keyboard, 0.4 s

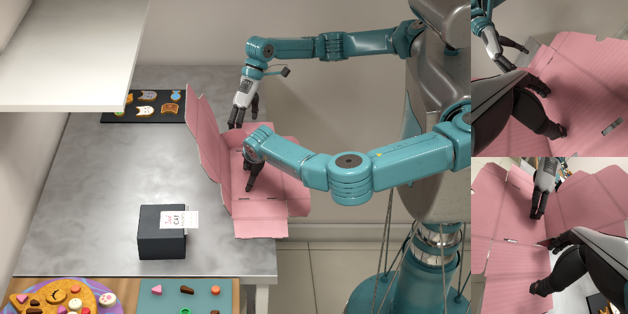R 35 1079 1586, 2 100 4, -55 5 -83, 76, tips 15 1 124, 21 92 125, 4 93 125. L 44 1118 1385, -19 98 2, -1 2 -100, 74, tips 11 -2 124, 19 -92 125, 4 -91 125. Base. Camera 2015, 0 60 80, 100 0 0

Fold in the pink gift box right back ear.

R> a5 f19 s54 x1 index 0 0 1 L> x1 thumb 0 1 -1
